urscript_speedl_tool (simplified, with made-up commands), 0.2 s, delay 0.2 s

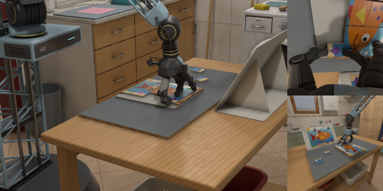R 94 633 1666, 4 100 8, 55 -9 83, 39, tips 0 -32 158, 30 114 165, 0 30 160, -30 115 165. Camera 667, -1 35 94, 100 3 0

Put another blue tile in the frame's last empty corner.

speedl(in_tool([-0.001, 0.005, -0.038, 0.00, 0.00, 0.00]), a=5)
rq_move(183)
set_thumb([0.000, -0.005, 0.001])
set_index([0.000, 0.000, 0.000])
set_middle([0.000, 0.007, 0.000])
set_ring([0.000, 0.000, 0.000])
